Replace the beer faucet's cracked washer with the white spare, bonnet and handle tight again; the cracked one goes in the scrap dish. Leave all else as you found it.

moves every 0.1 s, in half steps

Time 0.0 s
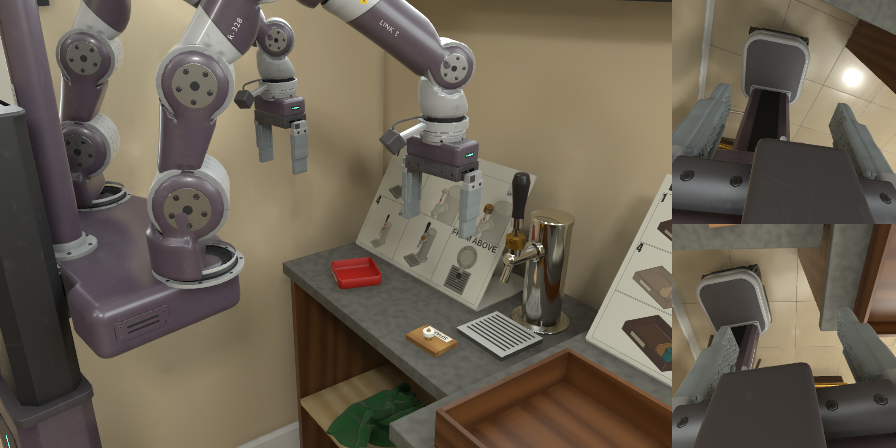C523 R536590462500600501566500425094e476498454 L472588532500600500567500425094e412497524

R497498501 L497498501
R496494501 L497494501
R496484499e500486500 L496484499e500486500
R496468499e500470500 L496470499e500468500
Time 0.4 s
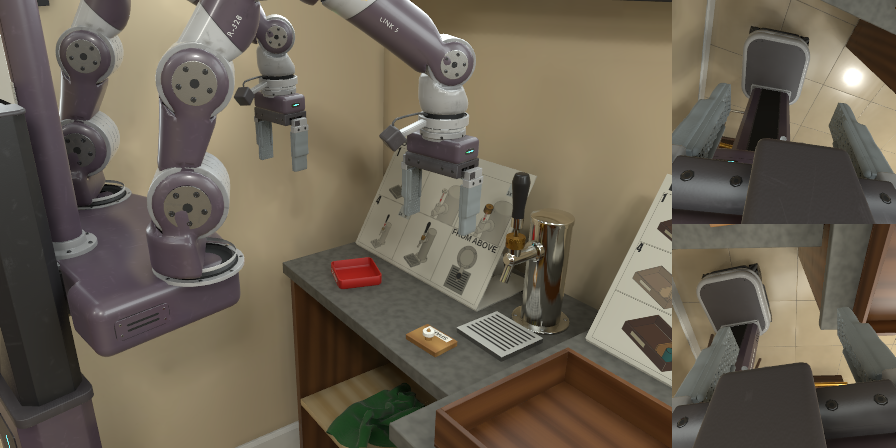C523 R536588462500600501566500425094e475498454 L472586532499600500567501425094e412496524

R498454499e500456500 L496456499e500456500
R497446501e498454499 L496448501e498454499
R497442501e496452499 L497444501e496454501
R496450501e498454499 L497450501e498456499
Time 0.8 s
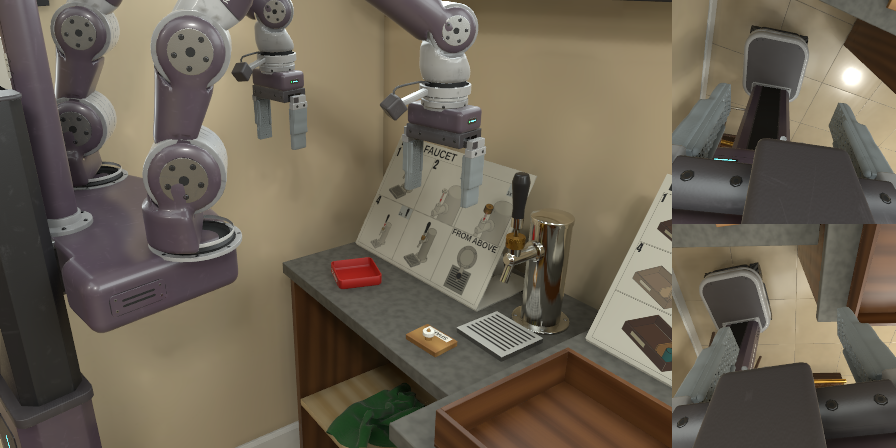C523 R536577462500600501566500425094e475488454 L472576532499600500567500425094e411487524

R496456501e500456500 L496454501e500456500
R498454499e500458500 L498454499e500456500
R498454499e500456500 L498456499e500456500
R496454501e500456500 L496456501e500456500
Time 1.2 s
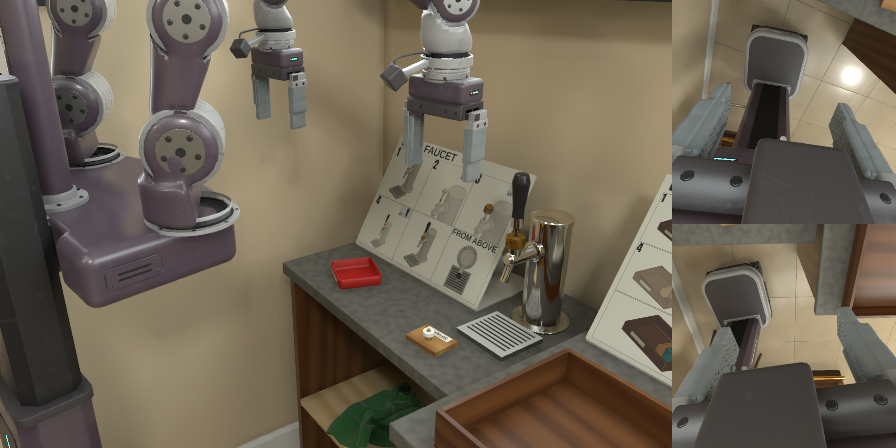C523 R536568462500600501566500425094e475479454 L472566532499600500567500425094e411477524

R496456501e500456500 L496456501e500456500
R496454501e500456500 L496456501e500456500
R496458499e502458501 L496458499e502458501
R498464499e504458501 L498464499e504458501
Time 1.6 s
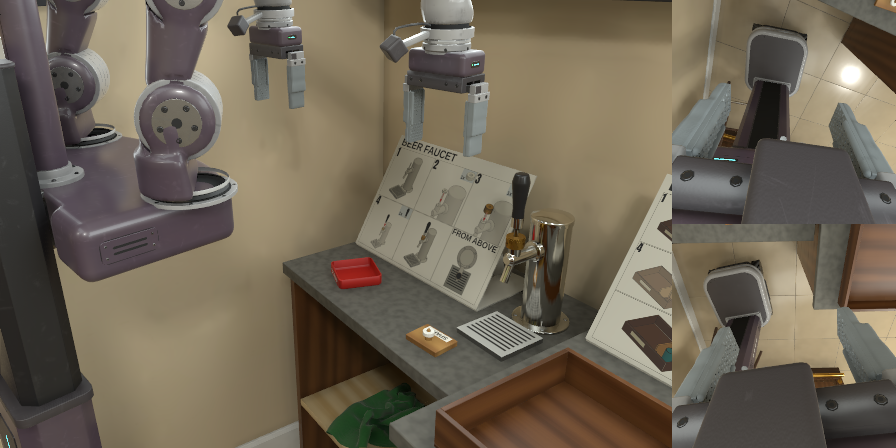C523 R536559462500600501566500425094e475470454 L472557532500600500567500425094e411468524

R497478501e506470502 L497478501e506470502
hold
hold
hold
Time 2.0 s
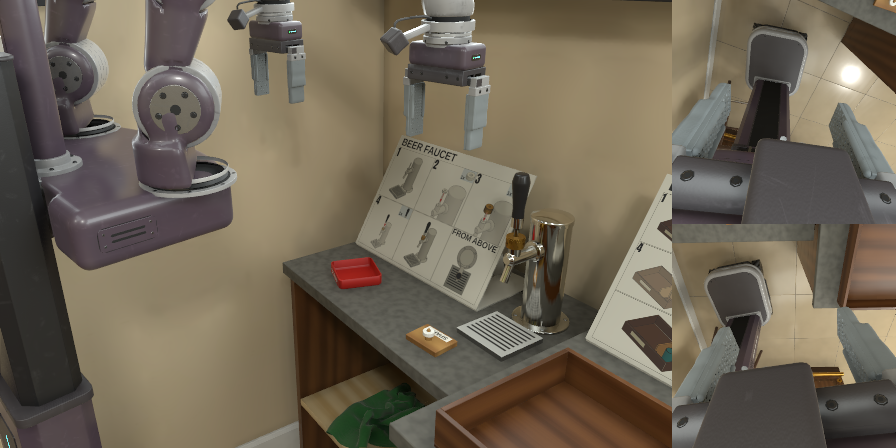C523 R536557462500600501566500425094e476466454 L472556532499600500567501425094e412464524

hold
R496496499 L496498499
B502499504
B507496517
B516491535
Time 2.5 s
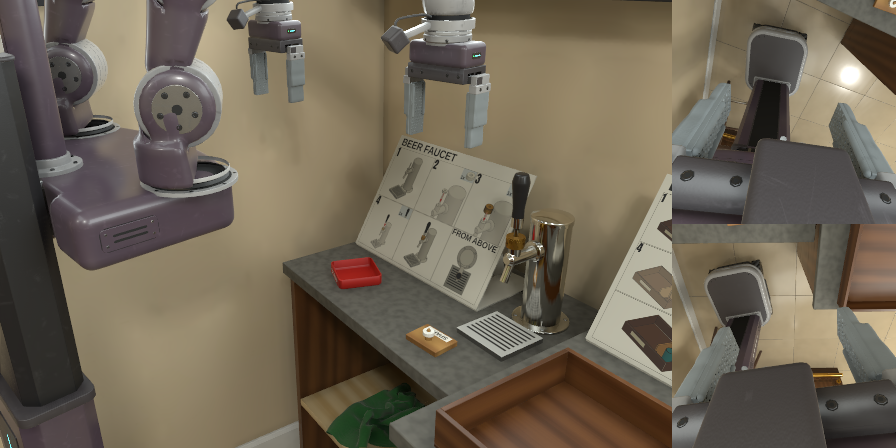C523 R537557464500600501567500426094e477466456 L471556533500600500568500427094e412464524

B524488551
B528486560
B529485562
B526486555
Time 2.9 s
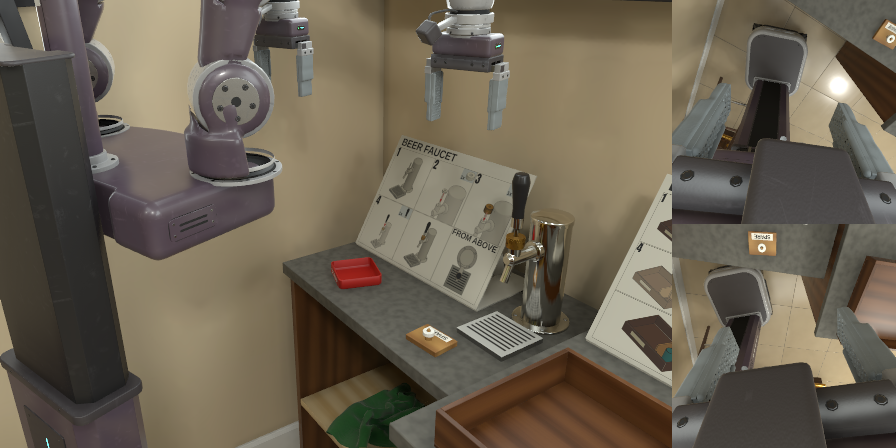C523 R550558490500600501579501438094e491466471 L474556547499600500579501439094e416464528

B519490542
B510495523
hold
hold
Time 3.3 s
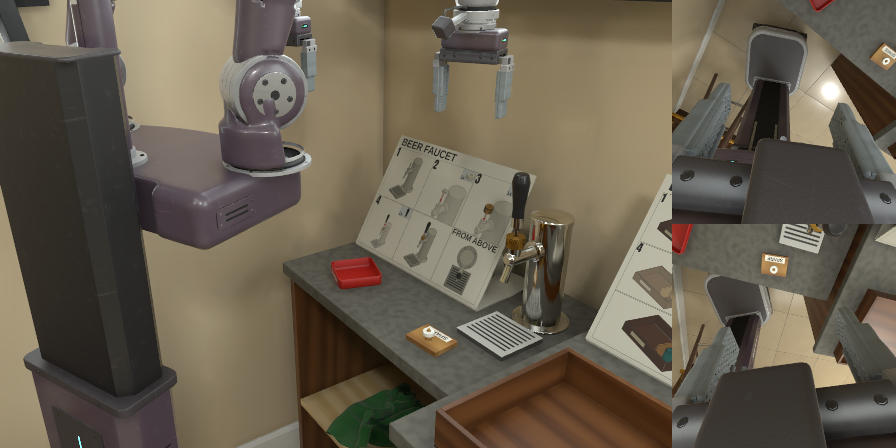C523 R554557503500600500583500445094e496466479 L473556554499600500584500445094e417464530

hold
hold
hold
hold
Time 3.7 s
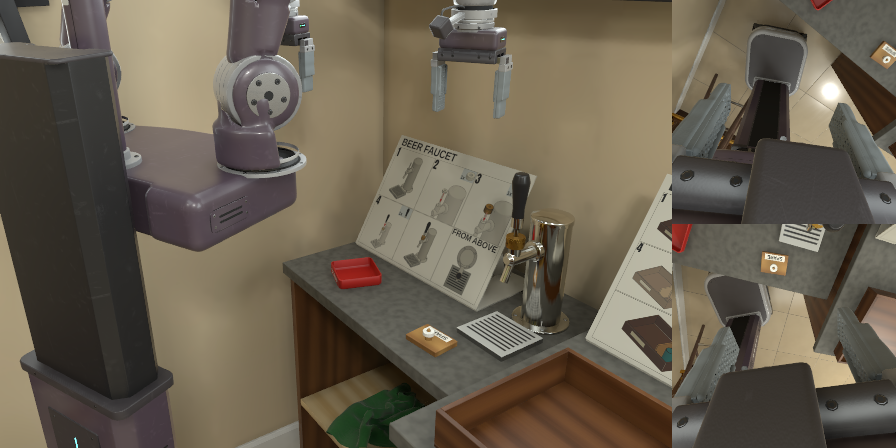C523 R553557502500600501583500445094e497466479 L473556553499600500584501445094e417464531

hold
hold
hold
hold
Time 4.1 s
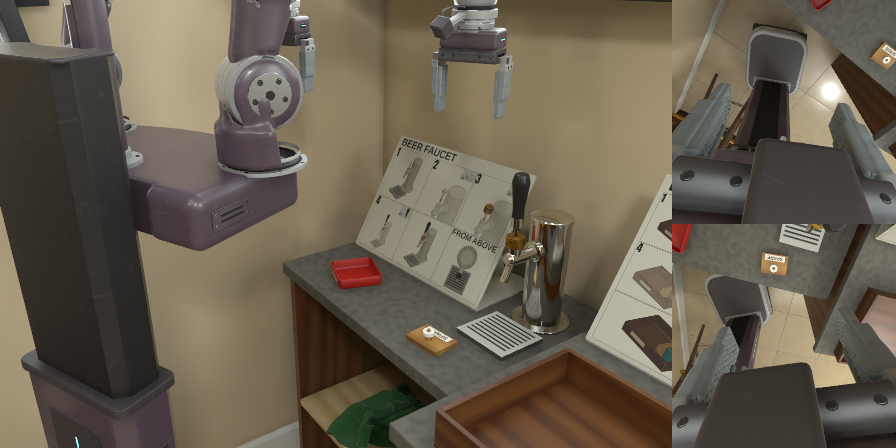C523 R553557502500600501583500445094e497466479 L473556553499600500584500445094e417464531

R502508501500506500468 L487500506
R506518506498512499500 L472500510
R511532509498526499500 L449498519
R512542510500540500500 L429498525
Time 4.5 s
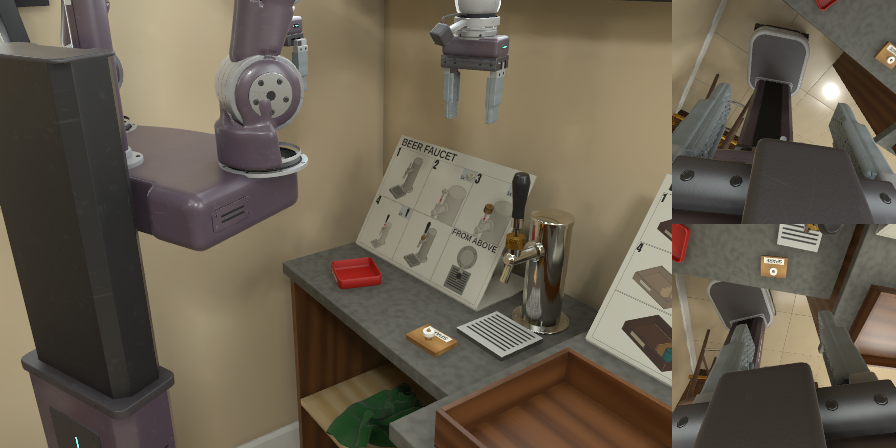C523 R555561503500600500577500437062e500467481 L468556555500600500584500445094e414463530

R515548510500550500500 L418498530
R517550511501558498500 L415498531
R517550511501562498500 L419498528
R517548511501562498500 L426498526
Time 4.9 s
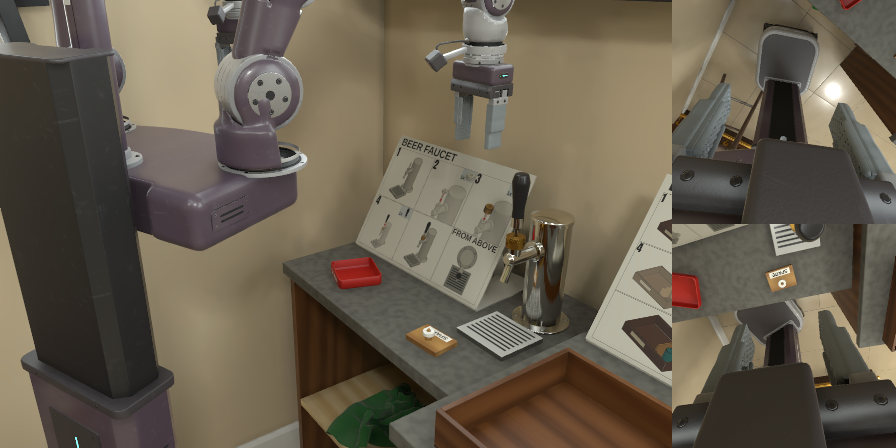C523 R559572506499600500546500411062e508473485 L451556562500600500584500445094e404461528

R517548511499562497500 L441498521
R516548513499564497500 L457500515502500501500
R517548514501564498500 L474500507
R518550512501560498500 L486498503
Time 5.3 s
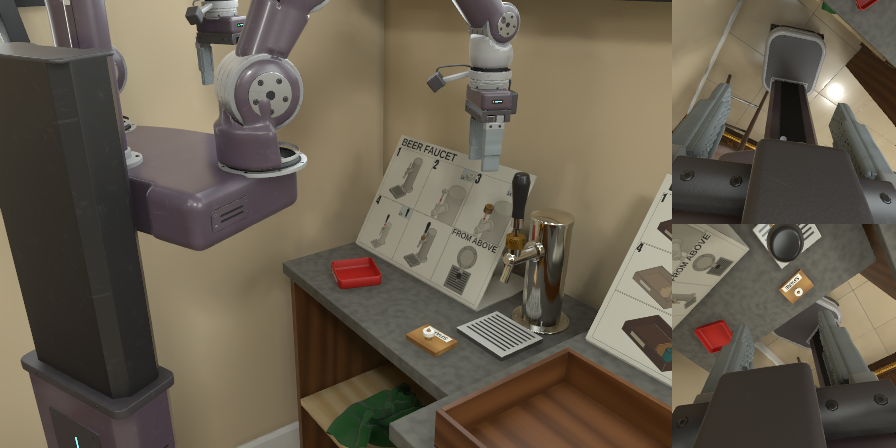C523 R563583508500600500502500400062e515479488 L443556565500600500584500445094e399460527

R520548510501554498500 L493498500
R516542508501544498500
R512534508500532500500
R507524504500520500500
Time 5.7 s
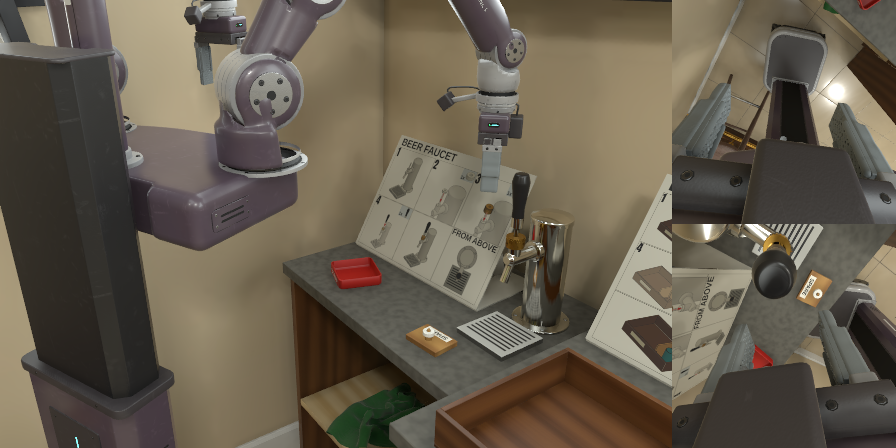C523 R567592510499600500470500405062e522486491 L442556565500600500584500445094e399460526

R502514504501510498500
R500506500501504498500
hold
hold
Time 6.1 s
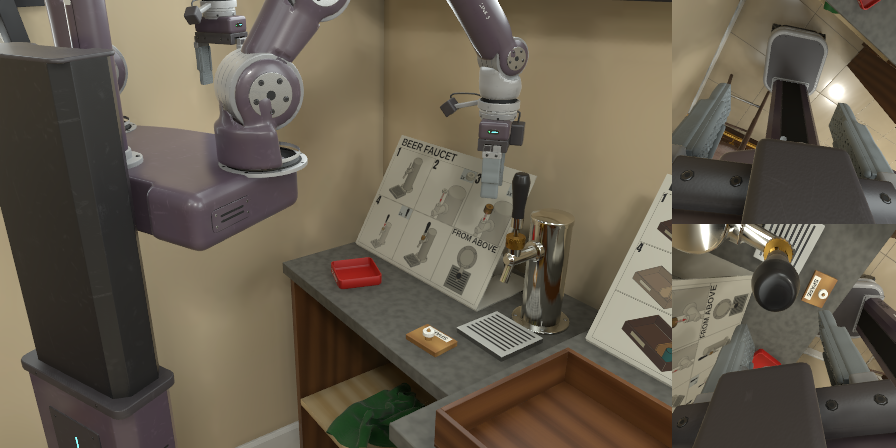C523 R568595511500600500465500406062e523487492 L442556565500600500584500445094e399460526

hold
R497498501
hold
R496496499 L494498498
R494496498
R494496498
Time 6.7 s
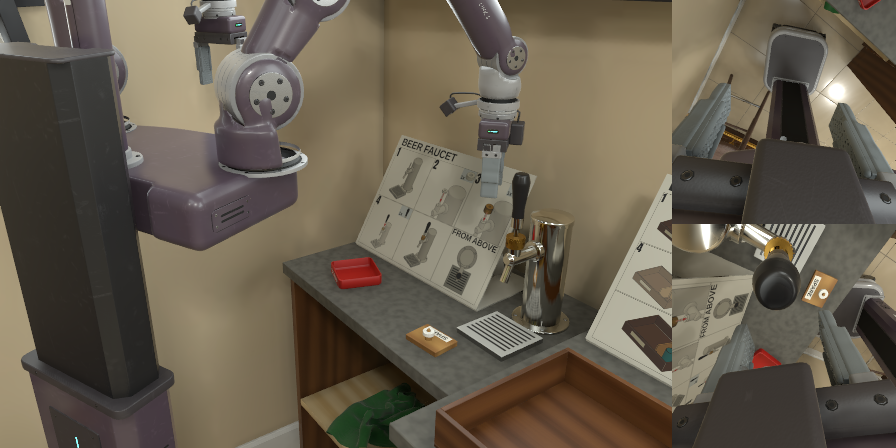C523 R568594511500600500465500406062e523487492 L442556565500600500584500445094e399460526

L496498499
hold
R500498500500500500488
R509502494
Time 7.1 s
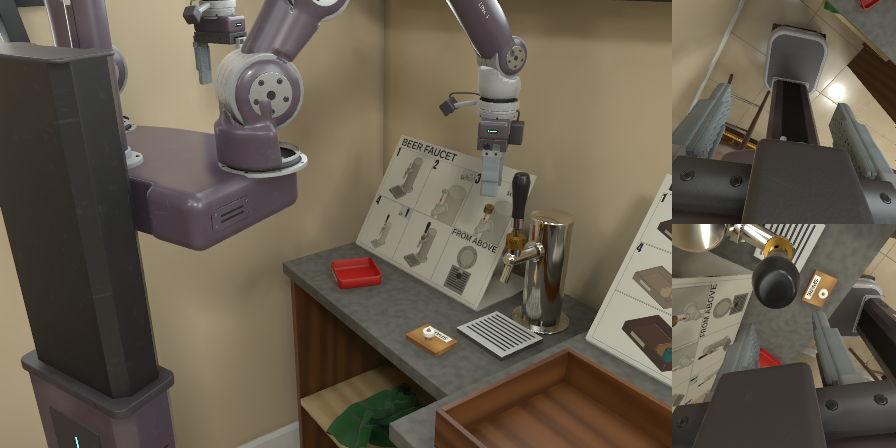C523 R568594511500600500465500406050e523487492 L441556565500600500584500445094e399460526

R520504487
R535506483
R545506479
R541504481
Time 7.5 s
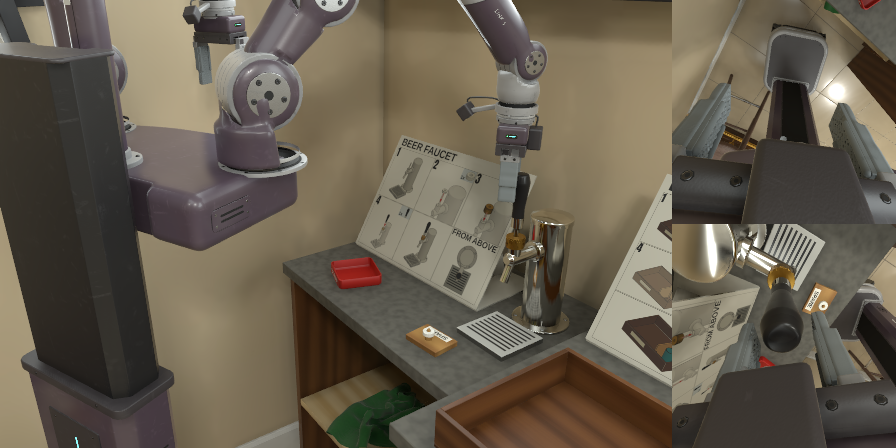C523 R576596507499600500465500406050e527491491 L442556565500600500584500445094e399460526

R528500487
R513498494
R504496498
hold
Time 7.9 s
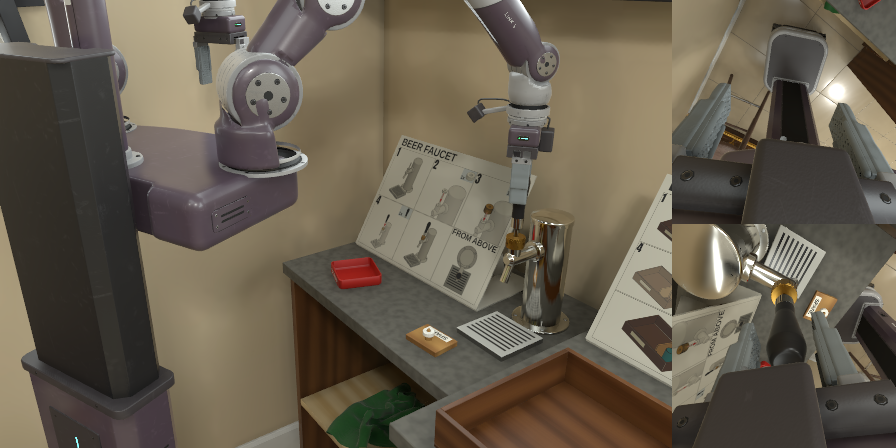C523 R579596506500600500465500406050e529493490 L441556565500600500584500445094e399460526

hold
hold
R499502497
R501506496
R499504497
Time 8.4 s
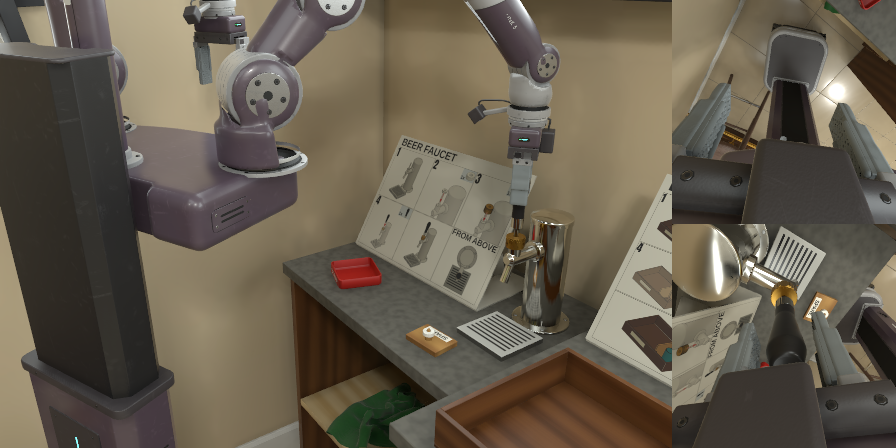C523 R579597506500600500465500406050e530493490 L442556565500600500584500445094e399460526

hold
hold
hold
hold
R498498499500500500460
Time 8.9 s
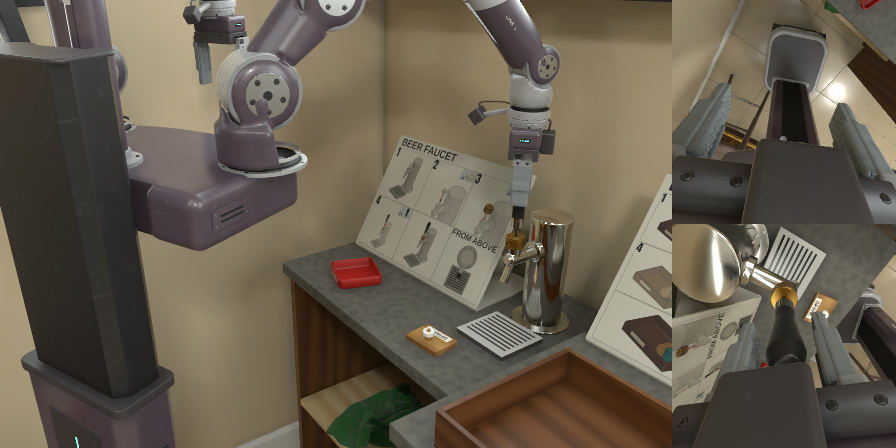C523 R579597506500600500465500406050e530494490 L442556565500600500584500445094e399460526

R498498499500500500460
R497498498500500500462
hold
R497498501500478500500
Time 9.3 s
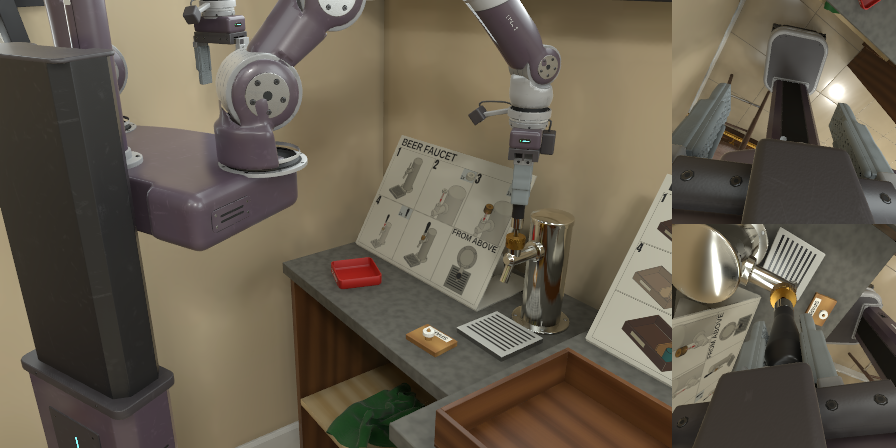C523 R579597506500600500466500406030e530494490 L442556565500600500584500445094e399460526

R497498501500436500500
R497496501500404500500
R497496501500390500500
R497496501500392500500
